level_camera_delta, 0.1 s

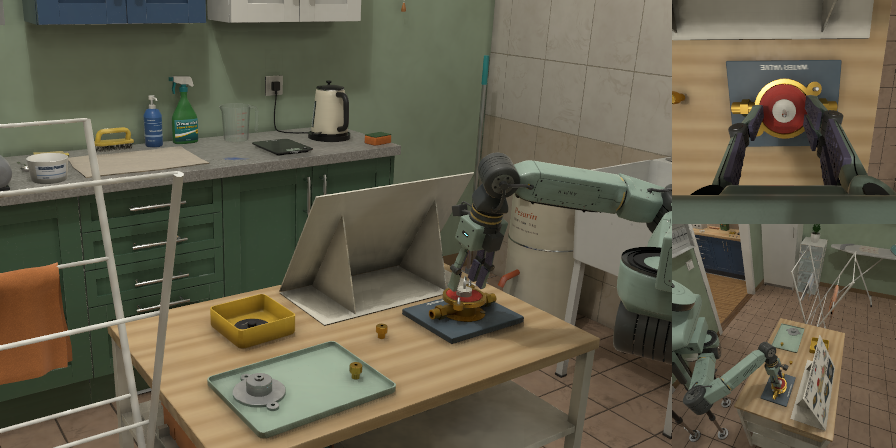R 284 589 1437, -14 96 23, 85 -1 53, 53. Base. Camera 681, 1 31 95, 100 -3 0

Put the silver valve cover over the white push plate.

R498473498500499500500 B500500500
